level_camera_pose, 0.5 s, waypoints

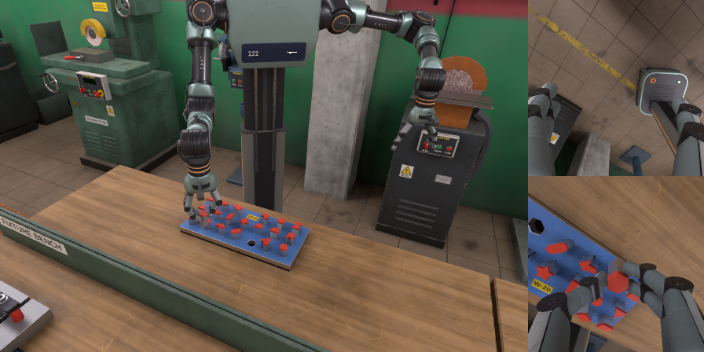R -174 618 776, -1 100 1, -98 0 -22, 15, tips 0 -16 145, 12 15 146, -12 17 147. L 534 540 1073, 0 100 0, -99 0 -16, 126, tips 0 75 145, 12 -74 147, -12 -74 147. Base. Camera 730, 0 53 85, 100 0 0
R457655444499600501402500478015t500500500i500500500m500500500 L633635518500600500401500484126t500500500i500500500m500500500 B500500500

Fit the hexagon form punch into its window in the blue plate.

R489657438499600501406499466000t500509497i500494498m500491497
